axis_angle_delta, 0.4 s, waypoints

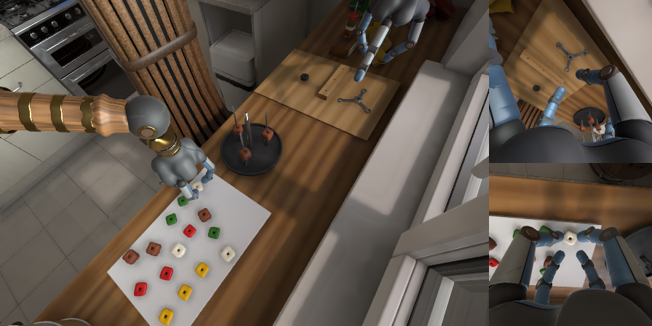R 543 -266 56, 0 0 -100, 49 87 0, 43, tips 0 -31 178, 31 0 178, 0 31 178, -31 0 179. L 675 367 198, 0 0 -100, 98 20 0, 36, tips 0 28 179, 146 0 157, 0 -28 179, -146 0 157. Camera 904 -294 637, -44 26 -86, 66 74 -11

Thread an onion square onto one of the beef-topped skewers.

right position: 0.0 0.0 -3.2; rotation: 0.01 0.10 -0.99 1.8; gripper: 4.3; thumb: 0.0 0.0 0.0; index: 0.0 0.0 0.0; middle: 0.0 0.0 0.0; ring: 0.0 0.0 0.0
left position: 0.0 0.0 0.0; gripper: 3.6; thumb: 0.0 0.0 0.0; index: 0.0 0.0 0.0; middle: 0.0 0.0 0.0; ring: 0.0 0.0 0.0
